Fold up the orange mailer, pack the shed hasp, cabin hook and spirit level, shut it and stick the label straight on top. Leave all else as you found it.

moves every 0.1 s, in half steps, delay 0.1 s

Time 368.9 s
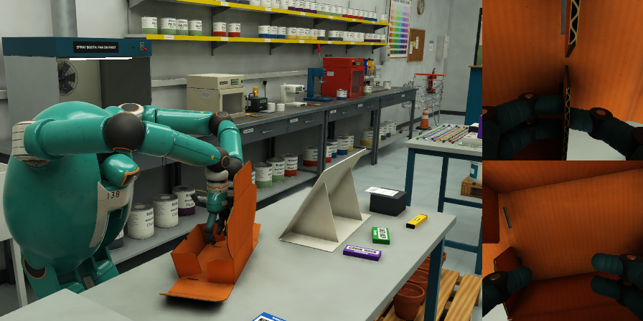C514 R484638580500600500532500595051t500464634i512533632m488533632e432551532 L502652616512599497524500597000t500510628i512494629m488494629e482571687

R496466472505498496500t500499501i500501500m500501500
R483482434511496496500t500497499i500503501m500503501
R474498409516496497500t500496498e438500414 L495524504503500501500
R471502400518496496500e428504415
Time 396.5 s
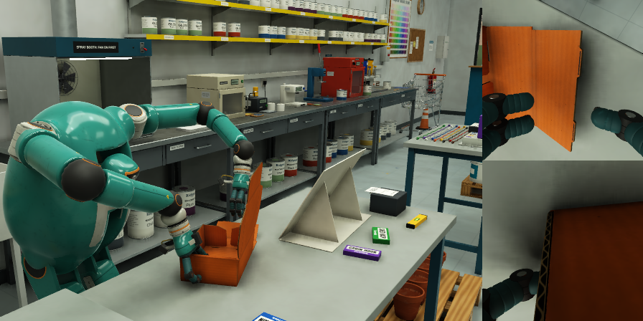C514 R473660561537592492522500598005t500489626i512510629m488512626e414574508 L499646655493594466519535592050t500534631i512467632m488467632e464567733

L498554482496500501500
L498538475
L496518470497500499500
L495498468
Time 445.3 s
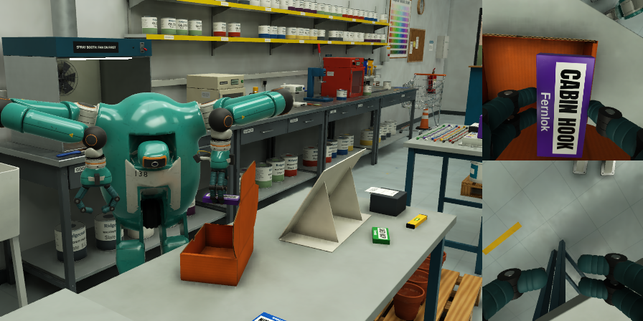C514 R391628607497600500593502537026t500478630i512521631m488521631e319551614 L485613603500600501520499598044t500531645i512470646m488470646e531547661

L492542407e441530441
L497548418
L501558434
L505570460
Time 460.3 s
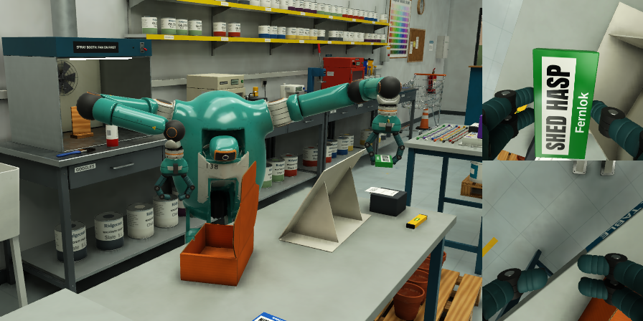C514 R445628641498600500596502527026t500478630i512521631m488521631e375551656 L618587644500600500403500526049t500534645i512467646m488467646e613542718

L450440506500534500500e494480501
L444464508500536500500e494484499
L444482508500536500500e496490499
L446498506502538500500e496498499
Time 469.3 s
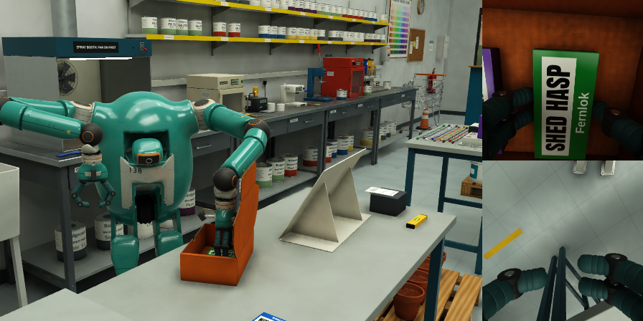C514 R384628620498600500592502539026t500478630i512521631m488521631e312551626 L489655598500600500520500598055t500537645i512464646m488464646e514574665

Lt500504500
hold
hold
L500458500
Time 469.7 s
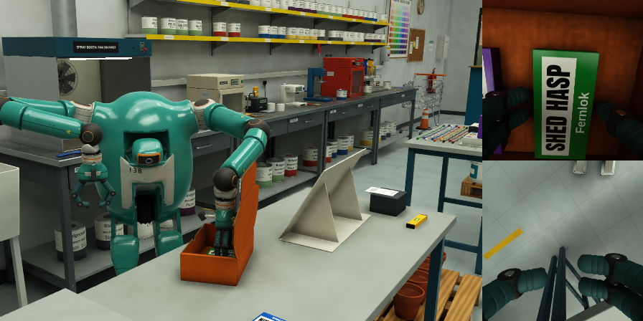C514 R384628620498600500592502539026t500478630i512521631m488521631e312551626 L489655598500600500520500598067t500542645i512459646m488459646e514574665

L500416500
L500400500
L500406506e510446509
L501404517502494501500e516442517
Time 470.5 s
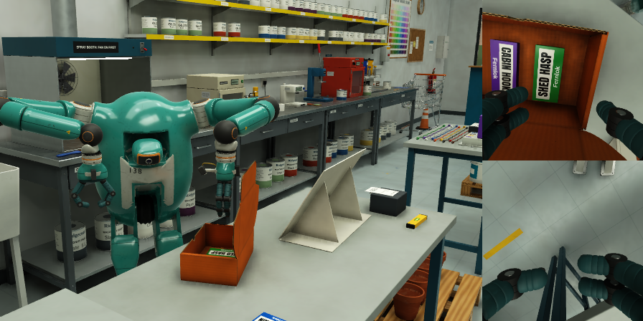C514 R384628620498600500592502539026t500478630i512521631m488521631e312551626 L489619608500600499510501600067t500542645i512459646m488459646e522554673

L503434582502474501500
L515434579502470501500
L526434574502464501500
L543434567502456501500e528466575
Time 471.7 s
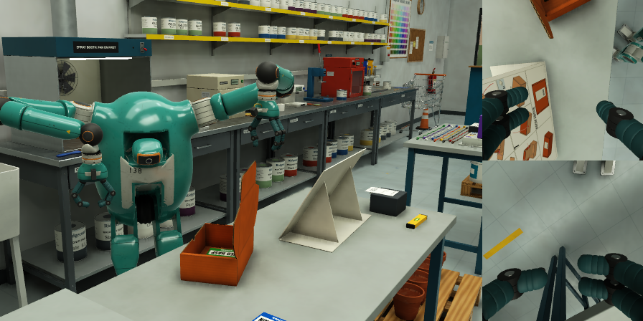C514 R384628620498600500592502539026t500478630i512521631m488521631e312551626 L524576647500600499417500556067t500542645i512459646m488459646e539537718

L514490508
hold
hold
hold
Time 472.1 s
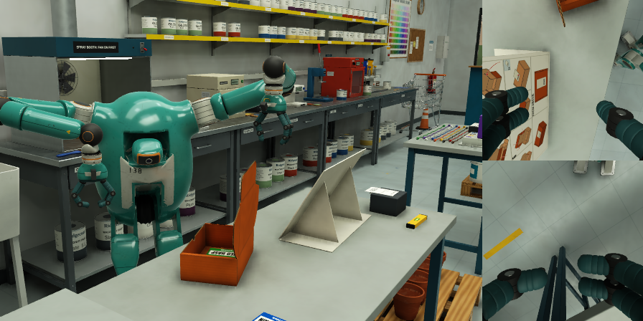C514 R384628620498600500592502539026t500478630i512521631m488521631e312551626 L526575648500600500415500552067t500542645i512459646m488459646e539536719

L500500500
hold
B500503500
B499507500
B499510499
B499513499
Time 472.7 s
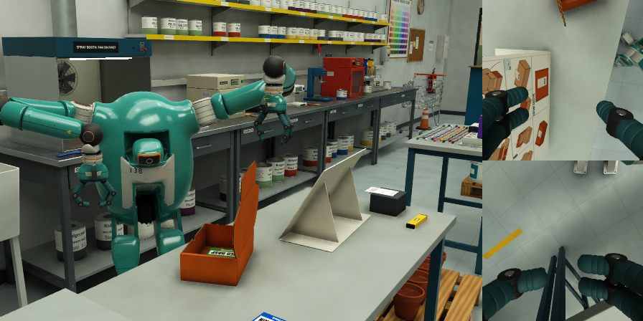C514 R385628621498600500592502539026t500478630i512521631m488521631e313551626 L527574648500600500415500553067t500542645i512459646m488459646e540536719

L502500501 B499517499
B498520499
B498523499
B497525499
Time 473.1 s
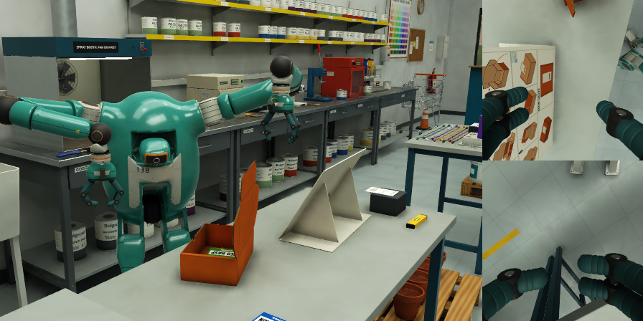C514 R391628623498600500592502539026t500478630i512521631m488521631e320551629 L534575650500600500415500553067t500542645i512459646m488459646e547536721

B497528499
B497530499
B497532498
B497534498
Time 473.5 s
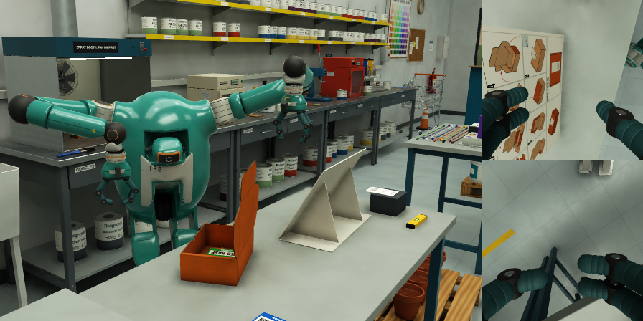C514 R402628628498600500592502539026t500478630i512521631m488521631e331551634 L545574655500600500415500553067t500542645i512459646m488459646e558536725

B497536498
B497537498
B497537498
B497538499
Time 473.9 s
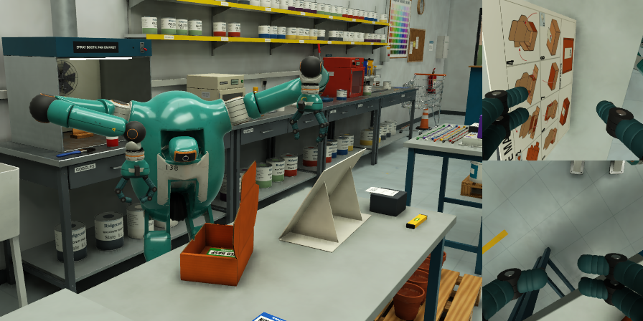C514 R417628634498600500592502538026t500478630i512521631m488521631e345551640 L560575660500600500416500554067t500542645i512459646m488459646e573536730

B496538499
B496538498
B496538498
B497537498
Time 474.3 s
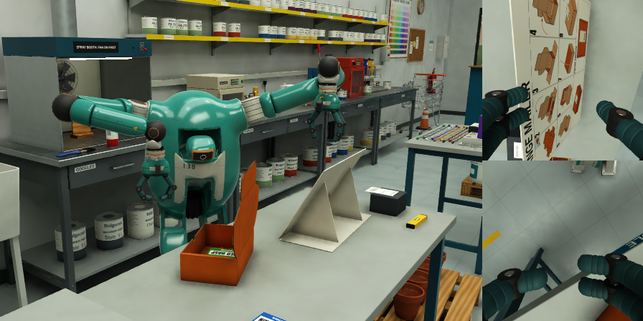C514 R432628640498600500593502538026t500478630i512521631m488521631e360551647 L575575665500600500416500554067t500542645i512459646m488459646e589536735

B497536498
B497535498
B497533498
B497531499
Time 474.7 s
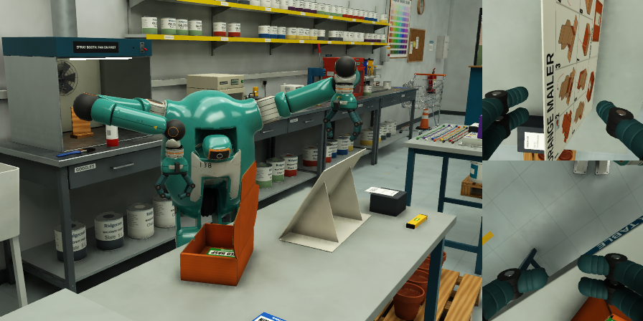C514 R447628646498600500593502537026t500478630i512521631m488521631e375551653 L590575670500600500416500555067t500542645i512459646m488459646e604536740

B497530499
B498527499
B498524499
B498521499
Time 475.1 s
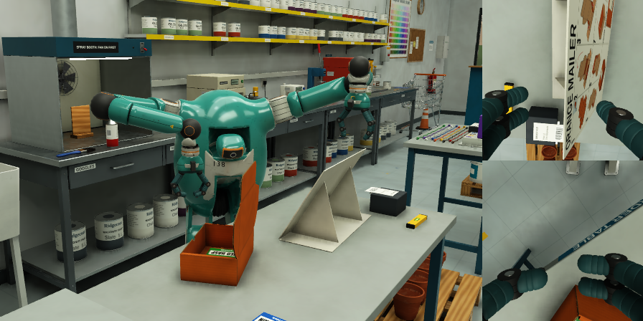C514 R459628650497600500593503537026t500478630i512521631m488521631e387551658 L602575674500600500417500555067t500542645i512459646m488459646e616536744

B498519499
B498516499
B499512499
B499509499
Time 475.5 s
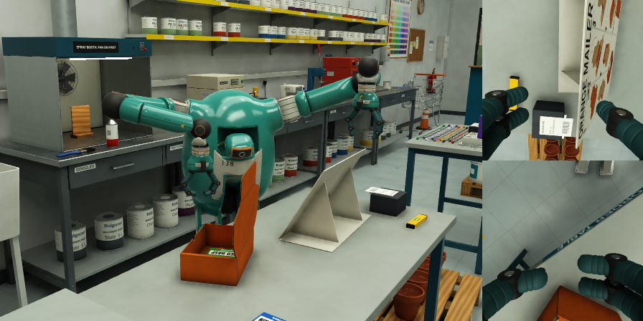C514 R467628653497600500593502536026t500478630i512521631m488521631e395551661 L610575677500600500417500555067t500542645i512459646m488459646e624536747

B500506500
hold
hold
hold
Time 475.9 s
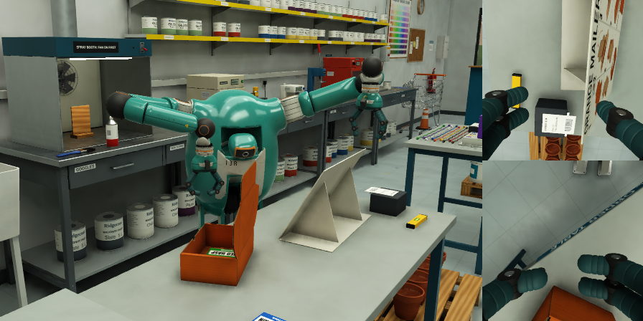C514 R469628654497600500593503536026t500478630i512521631m488521631e398551662 L613575677500600500417500555067t500542645i512459646m488459646e627536747

hold
hold
hold
L544506497500502500500t500495500i500505500m500505500
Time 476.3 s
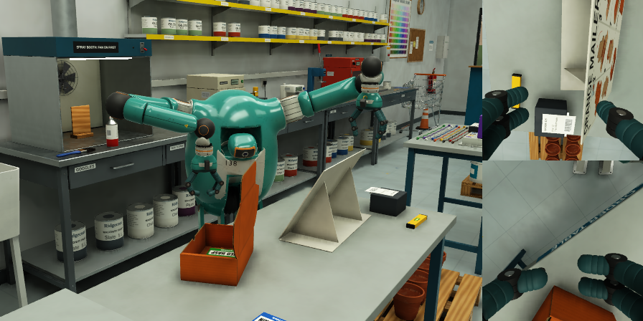C514 R469628654498600500593502536026t500478630i512521631m488521631e397551662 L612575677500600500417500555067t500542645i512459646m488459646e627536747

L588512494500506500500
L605516494500508500500t500495500i500505500m500505500
L603518493500506500500t500495500i500505500m500505500
L597526494500506500500t500498500i500502500m500502500
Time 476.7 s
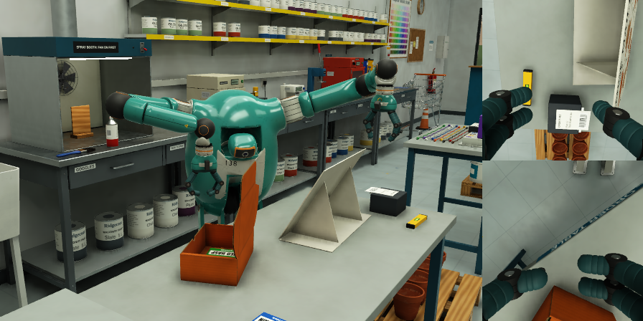C514 R469628654498600500593502536026t500478630i512521631m488521631e397551662 L628577676500600500419500558058t500538645i512463646m488463646e628538748

L590538494500506498500t500493499i500505500m500505500
L580554496500506498500t500498500i500501500m500501500
L566570498t500493499i500506500m500506500
L549580500t500502500i500500501m500500501e505516497
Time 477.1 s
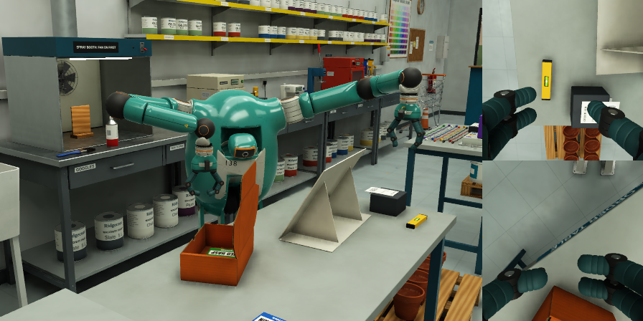C514 R469628654498600500593502536026t500478630i512521631m488521631e397551662 L648585675500600500421499562049t500533645i512467646m488467646e628542745

L537588501498502500500
L523590500t500503501i500498500m500498500
L516594502
L514594502
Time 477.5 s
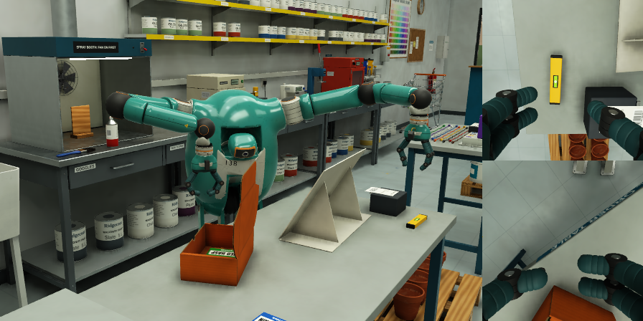C514 R469628654498600500593502536026t500478630i512521631m488521631e397551662 L656604675500600500422500563049t500534645i512467647m488467647e630547744

L514592503
L514594503
L512588501
L508552500
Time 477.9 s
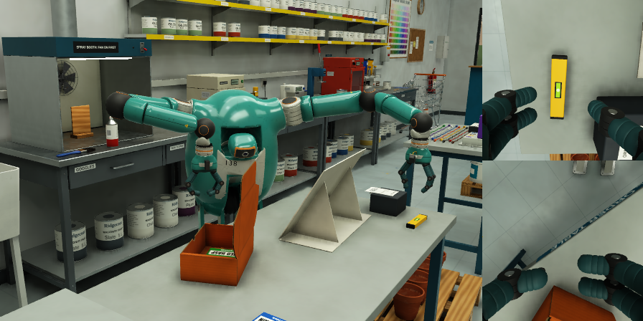C514 R469628654498600500593502536026t500478630i512521631m488521631e397551662 L660625675500600500422500563050t500534646i512467647m488467647e631554743

L502516500
hold
L500500502
L503504503e499494498
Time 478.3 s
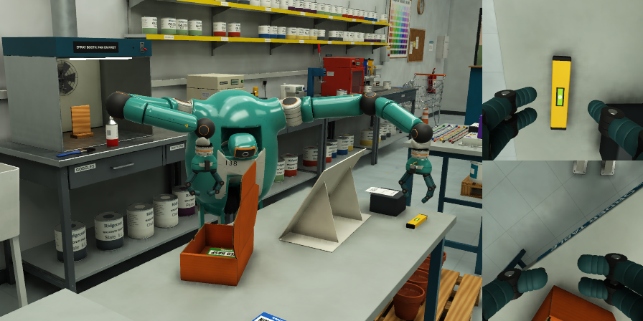C514 R469628654498600500593502536026t500478630i512521631m488521631e397551662 L660632675500600500422500563050t500534646i512467647m488467647e631556742

L511528513
L519550521
L522562526
L517558521
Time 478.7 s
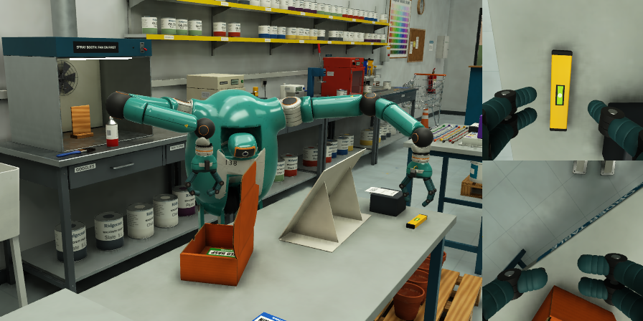C514 R469628654498600500593502536026t500478630i512521631m488521631e398551662 L663638678500600500422500563050t500534646i512467647m488467647e631558742

L511554513
L505548505
L502538500
L500530500
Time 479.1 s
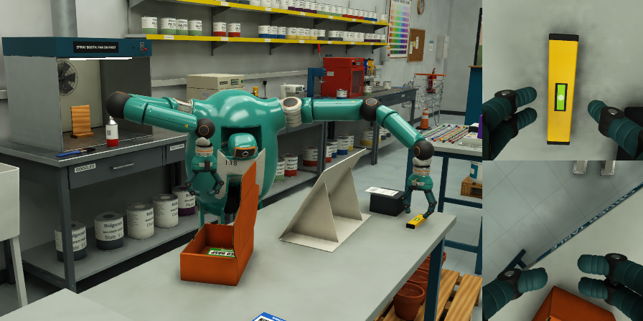C514 R469628654498600500593502536026t500478630i512521631m488521631e398551662 L666650681500600500422500563050t500534646i512467647m488467647e632563741

L500524500
L500518502
L500510500
hold
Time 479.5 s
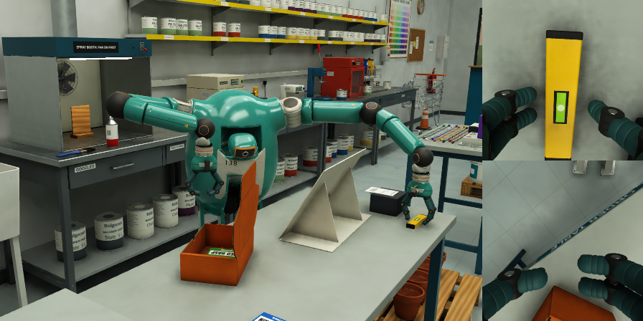C514 R469628654498600500593502536026t500478630i512521631m488521631e398551662 L666655681500600500422500563050t500534646i512467647m488467647e631566740

hold
hold
Lt500491500i500508500m500508500
Lt500488500i500512500m500512500
Lt500488500i500512500m500512500
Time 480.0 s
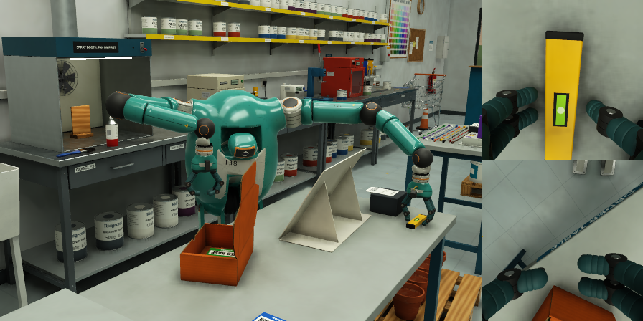C514 R469628654498600500593502536026t500478630i512521631m488521631e398551662 L666656681500600500422500563042t500530646i512470647m488470647e631566740

Lt500494500i500512500m500511500
Lt500494500i500505500m500505500
Lt500496498i500501499m500502499
Lt500489496i500504498m500504498
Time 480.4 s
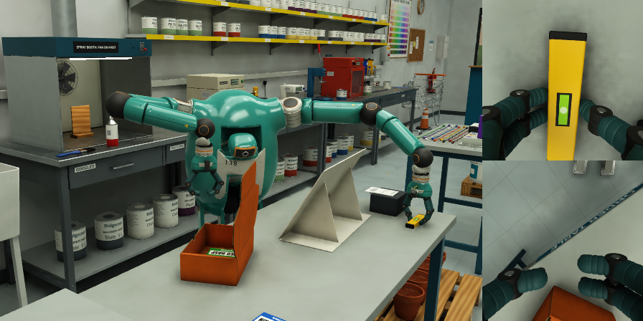C514 R469628654498600500593502536026t500478630i512521631m488521631e398551662 L666656681500600500422500563027t500523646i512479647m488479647e631566740

L500502500t500485494i500509496m500509496
Li500511496m500511496
Lt500486495i500511496m500512496
Li500511497m500511497
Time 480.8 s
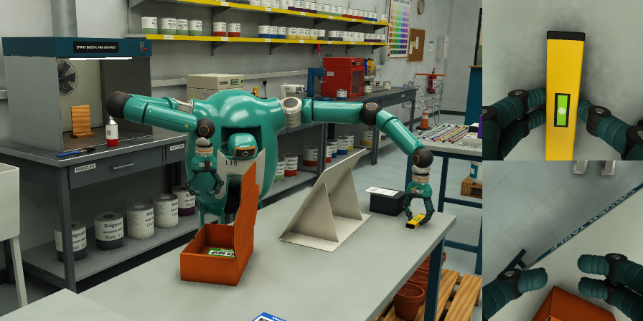C514 R469628654498600500593502536026t500478630i512521631m488521631e398551662 L666656681500600500422500563025t500521645i512479646m488479646e631566740

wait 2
L500470500
L500438500
L500422500e502458515
L498422500e501462513
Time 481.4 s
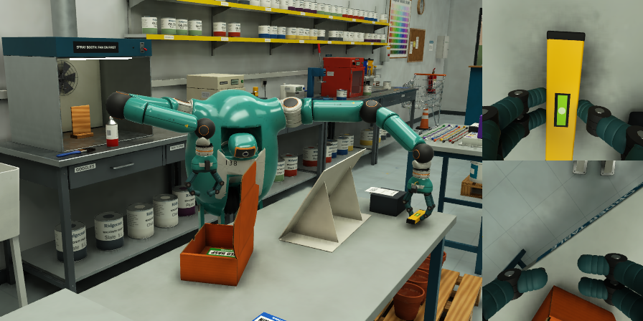C514 R469628654498600500593502536026t500478630i512521631m488521631e398551662 L666649681500600499422501563025t500521645i512479646m488479646e632563742

L499416498e498462514
L499410498
L496404499
L495400497502500500500
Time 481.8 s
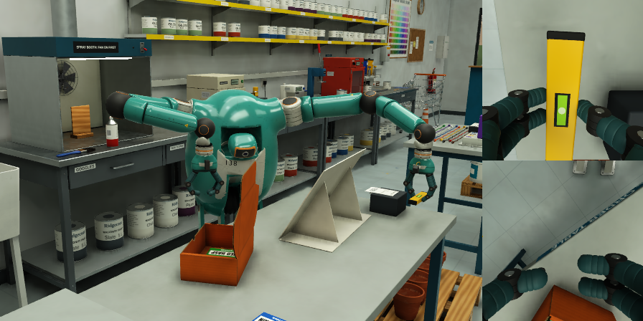C514 R469628654498600500593502536026t500478630i512521631m488521631e398551662 L665628681500600499422500563025t500521645i512479646m488479646e631553746

L495394497
L493394496
L491392496
L487394495
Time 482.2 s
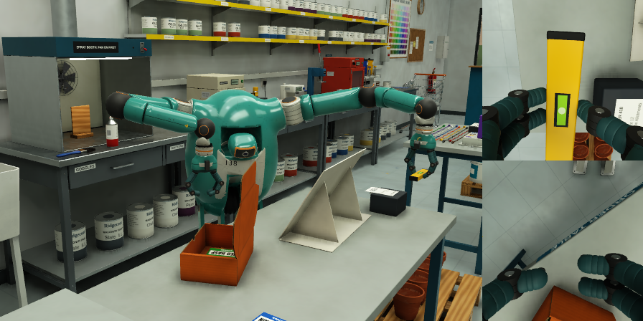C514 R469628654498600500593502536026t500478630i512521631m488521631e398551662 L664608680500600500422500563025t500521645i512479646m488479646e631548747

L477398492500504500500
L461406490500508500500
L439418488500512500500e492470498
L421438488502516500500
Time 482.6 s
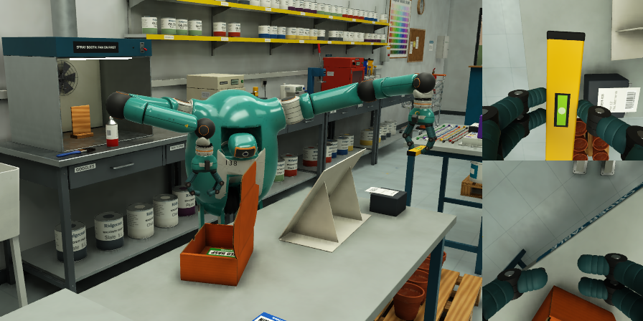C514 R469628654498600500593502536026t500478630i512521631m488521631e398551662 L658585679500600499424500565025t500521645i512479646m488479646e629543746

L406460486502520500500
L399482484502524500500
L397492484500524500500
L394498485500524502500
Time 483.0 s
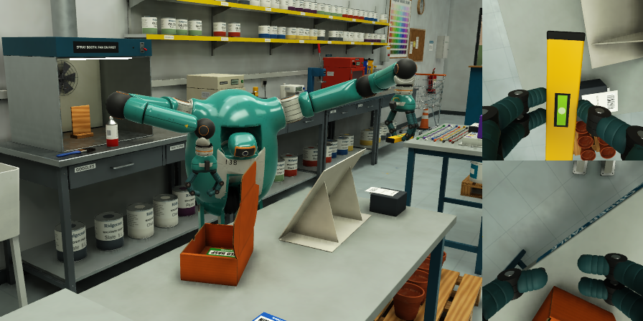C514 R469628654498600500593502536026t500478630i512521631m488521631e398551662 L636575676501600500436500577025t500521645i512479646m488479646e628539746

L392500485500524502500e495490488
L394500485500524502500e493488480
L394502485500524502500e493490471
L397506484501524502500e491494465
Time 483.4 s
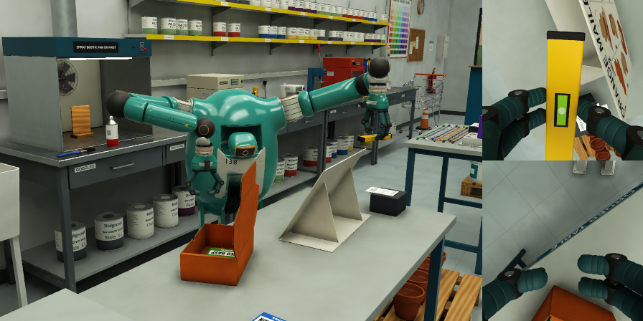C514 R469628654498600499593502536026t500478630i512521631m488521631e398550662 L615575673501600500450501586025t500521645i512479646m488479646e627537744

L395498483500524502500e486490459
L394498485500524502500e481488454
L394502485500524500500
L402500487500522500500
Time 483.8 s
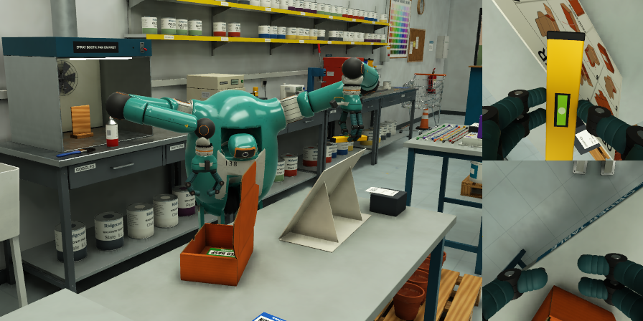C514 R469628654498600500593502536026t500478630i512521631m488521631e397551661 L592576670500600500467500594025t500521645i512479646m488479646e623535735

L440502491500514502500
L480500497
hold
hold
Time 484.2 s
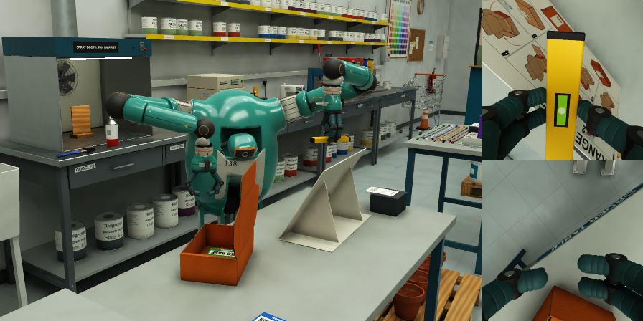C514 R469628654498600500593502536026t500478630i512521631m488521631e397551662 L578576668500600500477500597025t500521645i512479646m488479646e620534727

hold
B500499501
B500497502
B500496503
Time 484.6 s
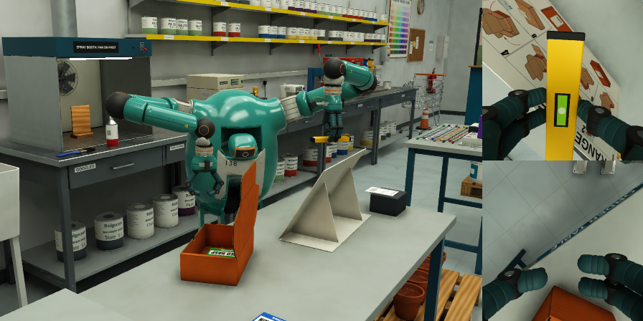C514 R469628654498600500593502536026t500478630i512521631m488521631e397551661 L578576668500600500477500597025t500521645i512479646m488479646e620534728

B500494504
B500492506
B500490507
B500489508
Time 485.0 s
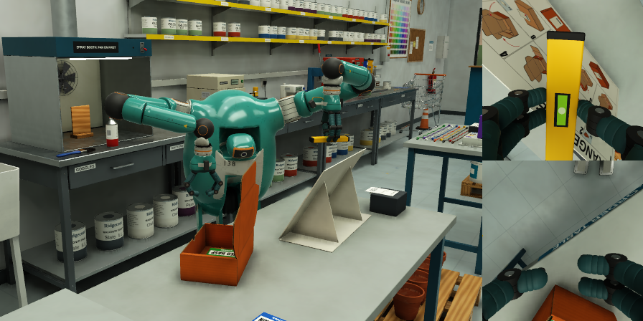C514 R468628653497600500593502538026t500478630i512521631m488521631e396551660 L577576668500600500476500597025t500521645i512479646m488479646e618534729

B500488510
B500486511
B500484512
B499482513
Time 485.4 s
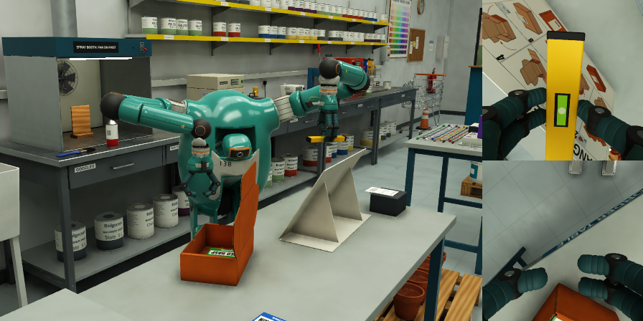C514 R466628651497600500592503540026t500478630i512521631m488521631e394551655 L574576669500600500473500596025t500521645i512479646m488479646e613534731

B499481515
B500480516
B500478517
B500476518
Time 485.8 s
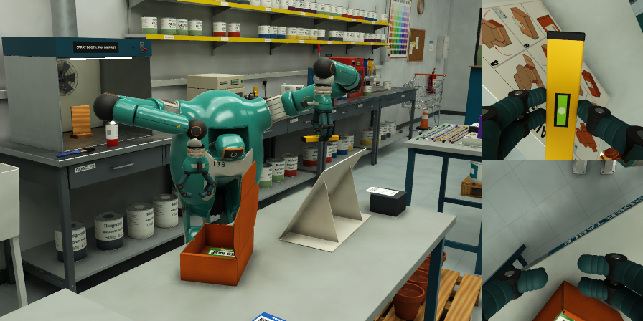C514 R462628648498600499590502544026t500478630i512521631m488521631e390551649 L569576671500600500469500595025t500521645i512479646m488479646e606534734

B500475519
B500474520
B500473521
B500472522
